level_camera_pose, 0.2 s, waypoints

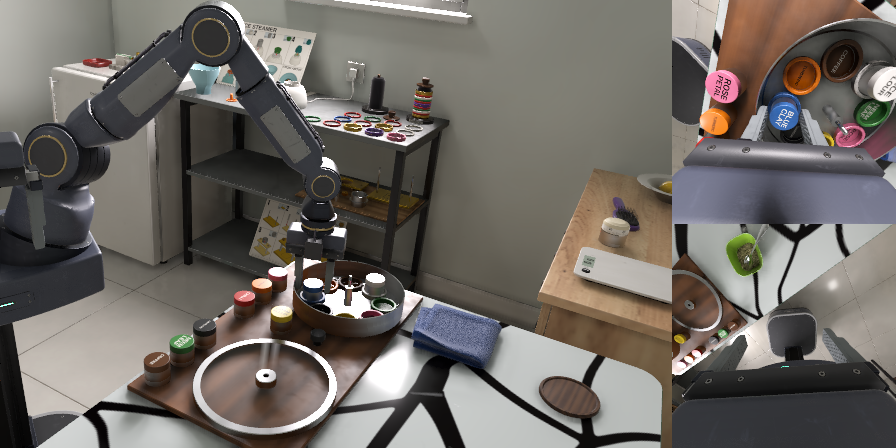R -369 327 583, 0 100 0, -85 0 -53, 110. L 6 603 1022, 0 100 0, 99 0 -13, 47. Base. Camera 655, 4 42 91, 100 -9 0
R408582396500600500415500447110 L502651505500600500599500487047 B500500500

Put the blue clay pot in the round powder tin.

L502651505500600500599500487054
